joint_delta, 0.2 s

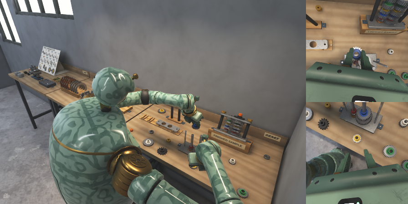R joints 72 64 -68 131 100 -78 -155, 425 -170 957, 24 44 -86, 88 -47 1, 41. L joints 88 11 -73 91 93 -127 -55, 577 26 1012, 49 9 -87, 18 -98 0, 22. Torso joints 297. Base. Camera -52 -618 1648, 42 76 -49, 87 -49 -2

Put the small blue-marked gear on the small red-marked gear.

R500500500500500500501500 L540464445518586441679479 B500500500
